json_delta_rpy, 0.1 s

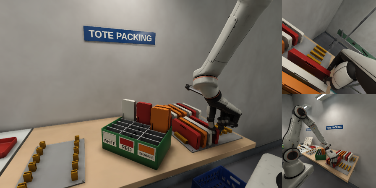R 376 -276 67, 0 -1 -100, -33 -94 1, 5, tips 22 47 177, 22 85 178, 9 62 102, -14 57 90, -30 56 81. Base. Camera 146 399 395, 74 -62 -24, -64 -77 2

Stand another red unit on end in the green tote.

{"arm": {"position": {"x": 0.1, "y": -0.5, "z": 3.7}, "rotation": {"roll": -0.1, "pitch": -0.2, "yaw": 0.0}, "grip": 0.00, "middle": {"middle_x": 0.0, "middle_y": 0.1, "middle_z": -1.0}, "ring": {"ring_x": 0.0, "ring_y": 0.0, "ring_z": -1.0}}}
